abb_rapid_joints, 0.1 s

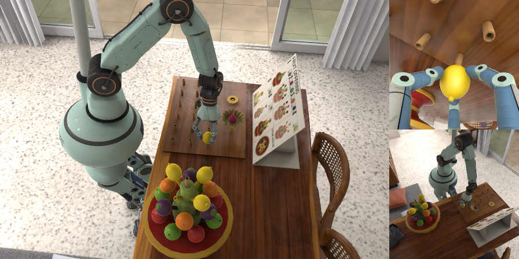R joints 12 33 126 -50 28 58, 322 -169 846, -15 -36 -92, 92 -38 0, 40, tips 0 -27 146, 24 14 147, -25 14 146. Torso joints 291. Base. Camera -29 -1016 1997, 21 60 -77, 95 -32 1
MoveAbsJ [11.6,32.7,126.4,-50.2,27.9,58.4], vmax, fine, tool0;
g_MoveTo 39.7;
Set_thumb [0.0,-26.5,146.2];
Set_index [24.3,13.8,146.7];
Set_middle [-25.3,14.4,146.0];
Set_torso [291.0];
Set_base [0.0,0.0,0.0];

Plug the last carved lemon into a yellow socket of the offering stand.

MoveAbsJ [11.7,29.9,126.8,-47.1,29.4,54.7], vmax, fine, tool0;
g_MoveTo 25.1;
Set_thumb [0.0,-12.1,140.8];
Set_index [5.3,2.3,137.7];
Set_middle [-8.3,4.9,139.0];
Set_base [-0.1,0.1,0.0];
